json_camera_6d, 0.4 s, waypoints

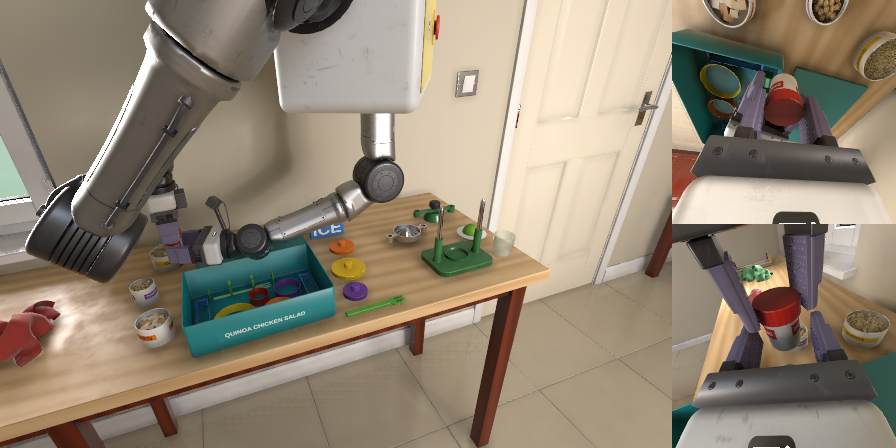R -362 52 829, -100 6 -2, -5 -46 89, 60. L -373 19 810, 3 89 46, -42 -41 81, 43. Base. Camera 568, -5 -88 -46
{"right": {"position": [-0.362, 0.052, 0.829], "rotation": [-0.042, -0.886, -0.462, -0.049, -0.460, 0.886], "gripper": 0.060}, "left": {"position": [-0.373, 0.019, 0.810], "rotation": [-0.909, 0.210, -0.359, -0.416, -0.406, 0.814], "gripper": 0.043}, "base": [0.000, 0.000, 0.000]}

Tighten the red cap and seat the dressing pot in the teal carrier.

{"right": {"position": [-0.374, 0.053, 0.829], "rotation": [-0.050, -0.884, -0.465, -0.049, -0.463, 0.885], "gripper": 0.033}, "left": {"position": [-0.373, 0.018, 0.810], "rotation": [-0.910, 0.210, -0.358, -0.414, -0.406, 0.814], "gripper": 0.035}, "base": [0.000, 0.000, 0.000]}
